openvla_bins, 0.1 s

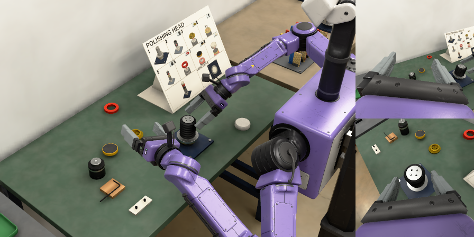R 59 -4 1738, -71 67 20, -35 -59 72, 82. L -101 31 1360, -54 -48 69, 80 -5 59, 94. Base. Camera 1215, 1 -78 -63

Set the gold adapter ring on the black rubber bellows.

130 125 127 128 128 128 223 128 128 128 128 128 128 255 128 128 128
